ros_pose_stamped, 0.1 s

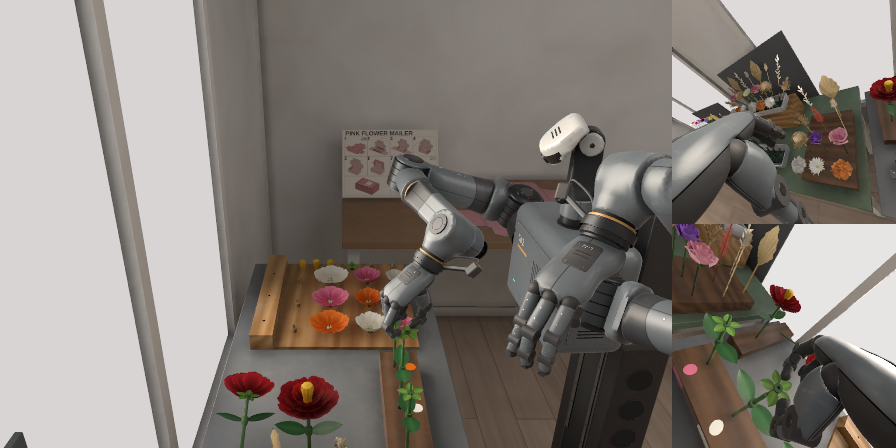R 429 145 241, 0 -1 -100, 92 40 0, 12, tips 17 27 107, 26 67 109, 6 44 68, -13 41 61. L 299 479 471, 0 0 -100, -82 -58 -1, 96, tips 17 13 122, 29 -106 123, 6 -107 125, -18 -107 121. Base. Camera 594 1067 910, -3 -91 -42, -100 4 -1
right_pose: {position: {x: 0.4292, y: 0.1451, z: 0.2414}, orientation: {x: 0.548, y: 0.837, z: -0.003, w: 0.001}}
right_gripper: {position: 0.0116}
right_thumb: {thumb_x: 0.0170, thumb_y: 0.0270, thumb_z: 0.1071}
right_index: {index_x: 0.0258, index_y: 0.0666, index_z: 0.1089}
right_middle: {middle_x: 0.0056, middle_y: 0.0437, middle_z: 0.0683}
right_ring: {ring_x: -0.0133, ring_y: 0.0411, ring_z: 0.0607}
left_pose: {position: {x: 0.2994, y: 0.4790, z: 0.4715}, orientation: {x: -0.888, y: 0.461, z: -0.001, w: 0.003}}
left_gripper: {position: 0.0960}
left_thumb: {thumb_x: 0.0169, thumb_y: 0.0126, thumb_z: 0.1220}
left_index: {index_x: 0.0291, index_y: -0.1060, index_z: 0.1235}
left_middle: {middle_x: 0.0056, middle_y: -0.1069, middle_z: 0.1246}
left_ring: {ring_x: -0.0180, ring_y: -0.1070, ring_z: 0.1210}
base: {forward: 0.0000, left: 0.0000, turn_left: 0.000}

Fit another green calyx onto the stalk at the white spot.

right_pose: {position: {x: 0.4318, y: 0.1446, z: 0.2372}, orientation: {x: 0.547, y: 0.837, z: -0.002, w: 0.001}}
right_gripper: {position: 0.0082}
right_thumb: {thumb_x: 0.0179, thumb_y: 0.0299, thumb_z: 0.1064}
right_index: {index_x: 0.0259, index_y: 0.0646, index_z: 0.1082}
right_middle: {middle_x: 0.0056, middle_y: 0.0438, middle_z: 0.0676}
right_ring: {ring_x: -0.0133, ring_y: 0.0411, ring_z: 0.0606}
left_pose: {position: {x: 0.2995, y: 0.4783, z: 0.4717}, orientation: {x: -0.888, y: 0.461, z: -0.001, w: 0.003}}
